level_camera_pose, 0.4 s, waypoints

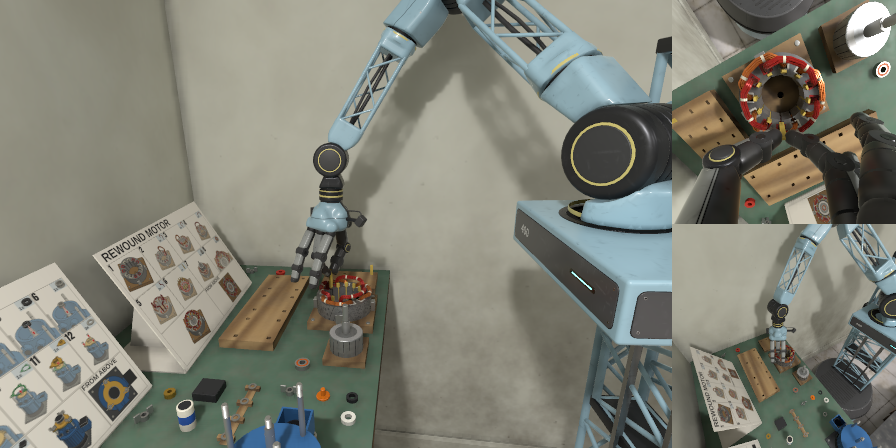R -30 411 937, -5 100 -7, -64 -9 -77, 2, tips 0 -14 175, 30 95 176, 0 11 177, -30 96 176. Base. Camera 1292, -1 30 95, 100 4 0
R492603484495600493436491423002t500500500i500500500m500500500r500500500 B500500500

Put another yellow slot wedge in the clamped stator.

R492605484495600493436491424000t500512495i500501499m500481491
